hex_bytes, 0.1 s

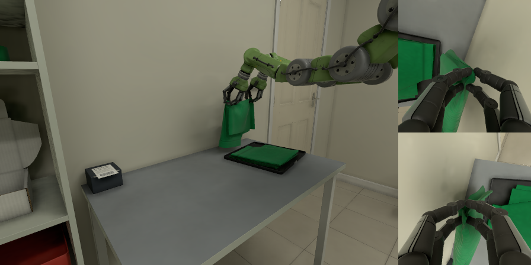R 314 128 1310, -33 88 35, 72 47 -51, 0, tips 19 -6 143, 18 9 144, -18 8 145, -18 -9 146. L 166 126 1144, -37 88 29, -76 -47 45, 0, tips 18 23 145, 18 6 142, -18 -7 148, -18 9 148. Base. Camera 1232, -1 24 97, 100 2 0

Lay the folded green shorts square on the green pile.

802813802800800800FFF8008008008008008008008008008008008008047EB800800800800FFF800800800800800800800800800800800800800800800
